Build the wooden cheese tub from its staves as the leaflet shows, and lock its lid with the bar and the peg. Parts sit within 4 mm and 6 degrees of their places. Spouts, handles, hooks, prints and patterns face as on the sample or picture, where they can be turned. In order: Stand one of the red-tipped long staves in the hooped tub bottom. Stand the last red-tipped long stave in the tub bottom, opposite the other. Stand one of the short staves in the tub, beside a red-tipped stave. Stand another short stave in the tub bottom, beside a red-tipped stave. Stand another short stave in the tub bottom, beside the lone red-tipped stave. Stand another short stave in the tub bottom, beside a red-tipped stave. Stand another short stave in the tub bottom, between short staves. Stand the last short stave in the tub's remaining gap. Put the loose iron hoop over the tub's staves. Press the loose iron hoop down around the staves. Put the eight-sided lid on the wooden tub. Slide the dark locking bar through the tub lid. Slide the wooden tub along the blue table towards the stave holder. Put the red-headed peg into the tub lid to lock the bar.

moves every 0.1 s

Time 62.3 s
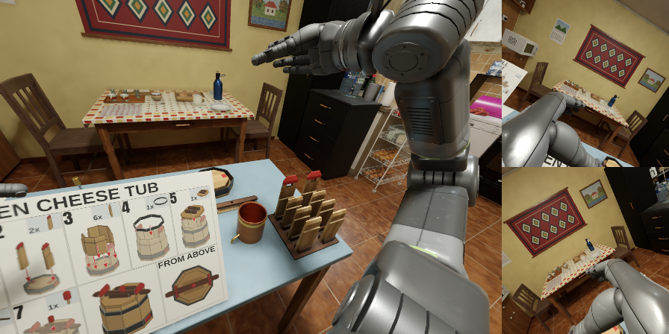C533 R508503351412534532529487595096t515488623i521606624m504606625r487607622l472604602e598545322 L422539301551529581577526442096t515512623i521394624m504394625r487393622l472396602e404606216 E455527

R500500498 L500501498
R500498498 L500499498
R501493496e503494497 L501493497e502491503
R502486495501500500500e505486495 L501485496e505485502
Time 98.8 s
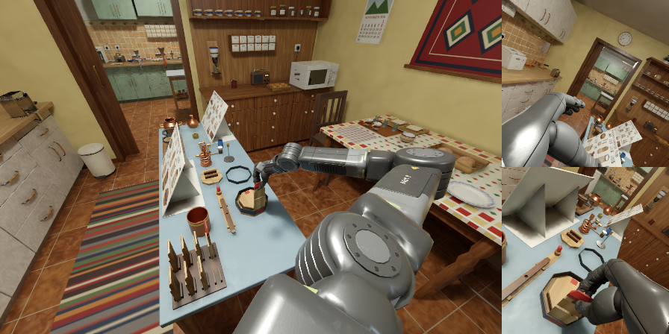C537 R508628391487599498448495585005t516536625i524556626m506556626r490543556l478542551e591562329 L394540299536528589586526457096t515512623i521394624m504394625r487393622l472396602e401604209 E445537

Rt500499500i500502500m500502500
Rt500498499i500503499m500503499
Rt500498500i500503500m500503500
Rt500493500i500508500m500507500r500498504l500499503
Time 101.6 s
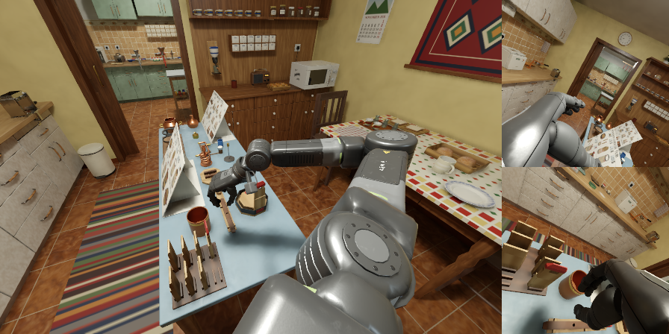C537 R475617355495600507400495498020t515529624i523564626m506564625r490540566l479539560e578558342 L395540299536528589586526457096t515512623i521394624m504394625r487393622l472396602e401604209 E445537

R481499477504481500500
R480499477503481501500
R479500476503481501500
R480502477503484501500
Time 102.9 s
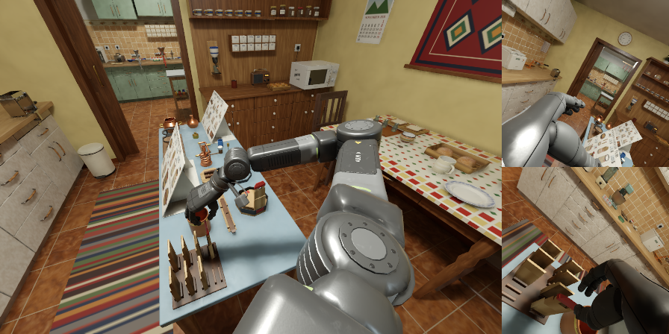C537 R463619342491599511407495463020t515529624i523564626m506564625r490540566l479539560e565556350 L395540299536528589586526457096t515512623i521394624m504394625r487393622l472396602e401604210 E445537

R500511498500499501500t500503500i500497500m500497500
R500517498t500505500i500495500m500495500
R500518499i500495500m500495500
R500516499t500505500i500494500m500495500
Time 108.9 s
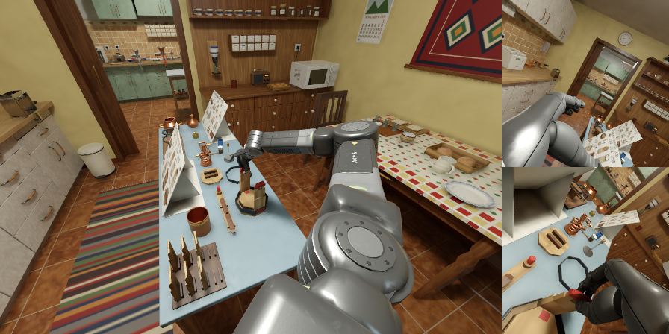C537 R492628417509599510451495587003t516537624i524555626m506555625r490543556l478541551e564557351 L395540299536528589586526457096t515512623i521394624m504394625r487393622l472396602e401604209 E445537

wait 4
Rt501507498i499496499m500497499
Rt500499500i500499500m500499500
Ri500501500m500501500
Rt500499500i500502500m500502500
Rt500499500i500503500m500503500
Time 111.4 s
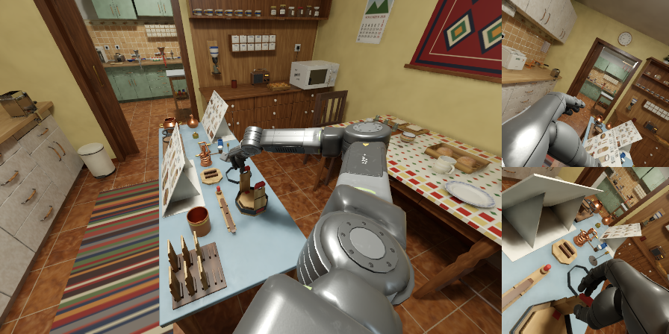C537 R486619403507599511441495580020t515529625i523564626m507565626r490541566l478539560e569557348 L394540299536528589586526457096t515512623i521394624m504394625r487393622l472396602e401604209 E445537

R479503452498481501500
R479503453499480501500
R479503454499480501500
R479503453498480502500
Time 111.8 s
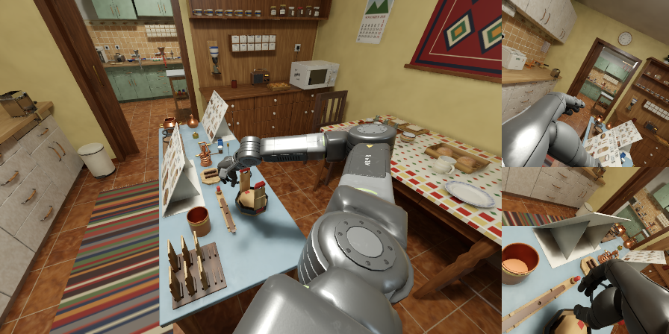C537 R477621384502599511421495561020t515529625i523564626m507565626r490541566l478539560e571557347 L395540299536528589586526457096t515512623i521394624m504394625r487393622l472396602e401604209 E445537

R479503453498480502500
R479504453498481501500
R478503453498480501500
R478503453498480501500
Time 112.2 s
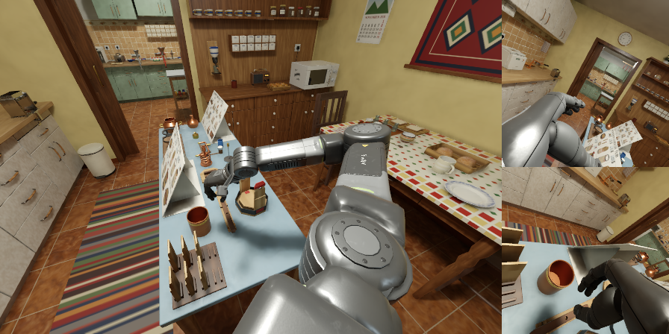C537 R469623367498600509408495540020t515529625i523564626m507565626r490541566l478539560e568557348 L395540299536528589586526457096t515512623i521394624m504394625r487393622l472396602e401604209 E445537

R479503454498480500500e484496509 Le500499501
R479504453498480500500
R478503454498481501500
R479504453498481500500
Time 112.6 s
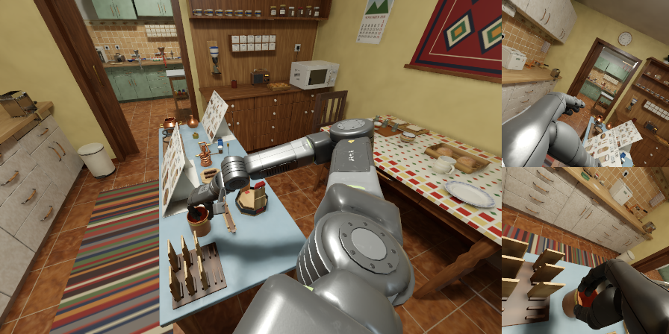C537 R459625346496600505401495509020t515529625i523564626m507565626r490541566l478539560e560556352 L395540299536528589586526457096t515512623i521394624m504394625r487393622l472396602e401604209 E445537

R479503454498480500500
R479503453498480500500
R478504453498480500500e462497511
R478504454498482500500e460496510
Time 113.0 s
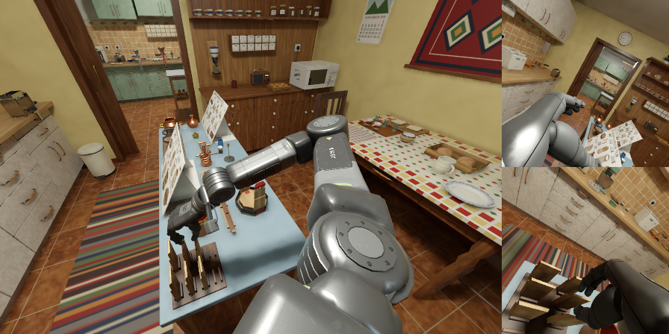C537 R451627327495600501402495480020t515529625i523564626m507565626r490541566l478539560e547556357 L395540299536528589586526457096t515512623i521394624m504394625r487393622l472396602e401604209 E445537

R479505454498484500500e457498507
R482507458499488500500
R486508467499493501500
R492507480
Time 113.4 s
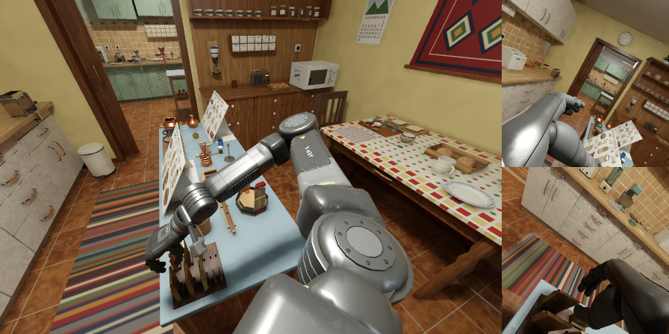C537 R443630311495600498407495464020t515529625i523564626m507565626r490541566l478539560e531557359 L395540299536528589586526457096t515512623i521394624m504394625r487393622l472396602e402604210 E445537

R496503491
R500499497500500500500
R501499499
hold
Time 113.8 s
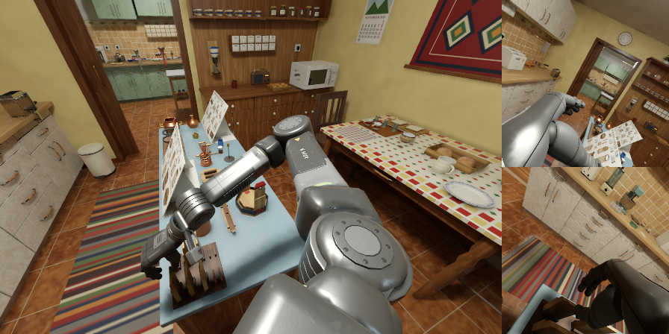C537 R442631308495600498407494463020t515529625i523564626m507565626r490541566l478539560e529558359 L395540299536528589586526457096t515512623i521394624m504394625r487393622l472396602e402604210 E445537

hold
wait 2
R501500499
hold
hold
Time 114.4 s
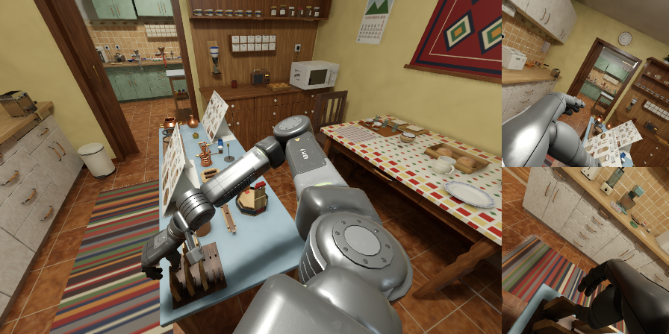C537 R442631308495600498407495463020t515529625i523564626m507565626r490541566l478539560e529558359 L395540299536528589586526457096t515512623i521394624m504394625r487393622l472396602e402604210 E445537

hold
R500504499501499500500
R501510499t500504500i500495500m500496500
R501516499500498500500t500506500i500493500m500494500
R501517499i500493499
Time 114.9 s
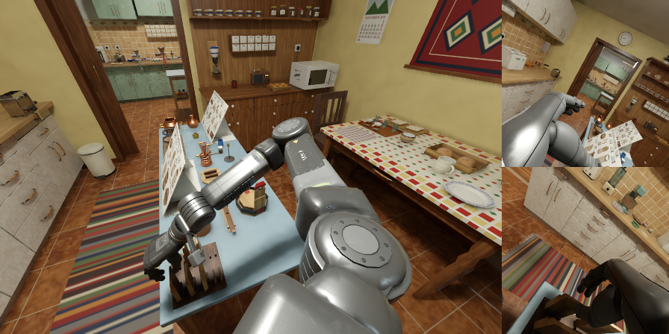C537 R442635309495600498408495462014t515532625i524560626m507561626r490541566l478539560e528560359 L395540299536528589586526457096t515512623i521394624m504394625r487393622l472396602e402604210 E445537

R501516499500499500500t500506499i500492499m500494499
R501512499501499500500t500506500i500493500m500494500
R501507499t499503500i500496500m500494500
Rt499500500i500500499m500497500
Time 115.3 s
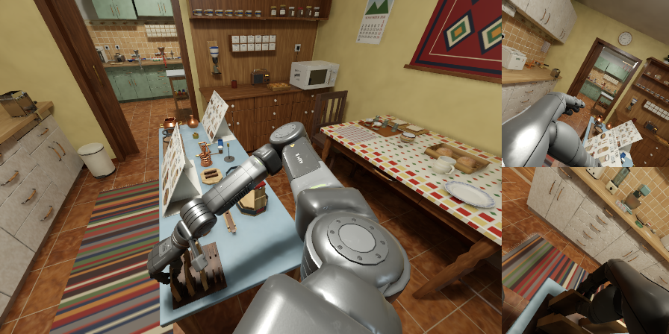C537 R443641309495600499408495460005t515535625i524555627m507555626r490541566l478539560e527563359 L395540299536528589586526457096t515512623i521394624m504394625r487393622l472396602e402604210 E445537

Rt500507498i499495498m499498499
Rt501513496i499493498m499497498r500500497l500500498
Rt502516494i498491497m499496497l501500497
R500494499m500495497
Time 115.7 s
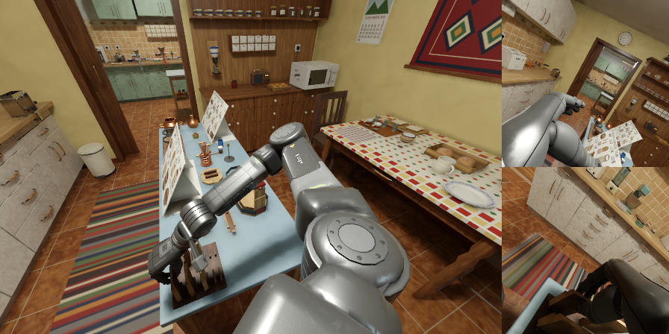C537 R443641309495600499408495460004t515536625i525554626m506555626r490541564l479539558e527563359 L395540299536528589586526457096t515512623i521394624m504394625r487393622l472396602e402604210 E445537

R500484499r500500497l501501497
R500471499t502514495e506481502
R501460499500501500500r500500497l500500498e507476501
R501451499500503500500r500500497l500500498e510475500 Le500500501
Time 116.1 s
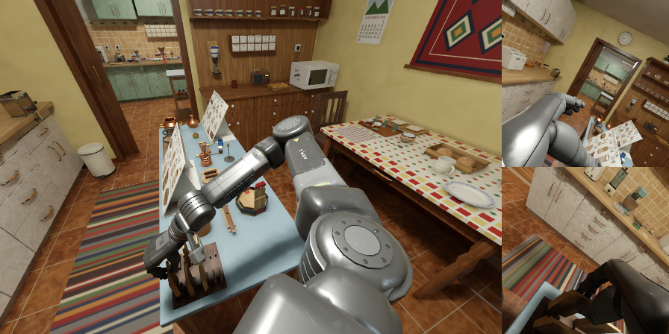C537 R443633309495600499408495461003t515536624i524554626m507555625r490541561l479540555e529557359 L395540299536528589586526457096t515512623i521394624m504394625r487393622l472396602e402604209 E445537

R501446499500507500500e512476499
R502447505500512500500r500501497l500501498
R505452515500516500500
R509463527500518500500
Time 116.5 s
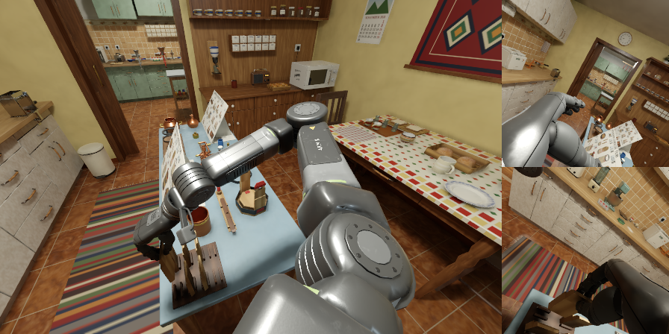C537 R444610312495600499403495476003t515536624i524554626m507555625r491541558l479541553e536548359 L395540299536528589586526457096t515512623i521394624m504394625r487393622l472396602e402604210 E445537

R513476537500519499500m499494497r499501499l500501498
R516487543500519499500
R517492546500519500500
R517494545500519500500t503514495r500501499
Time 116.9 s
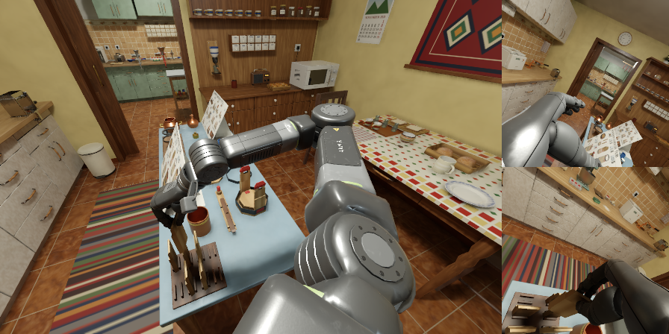C537 R449603329495600500400495503003t515536624i524554626m506555625r490542557l478542551e550549356 L395540299536528589586526457096t515512623i521394624m504394625r487393622l472396602e401604210 E445537

R516495546500519500500
R515494546501519500500
R516494546501520499500
R516494546501519499500
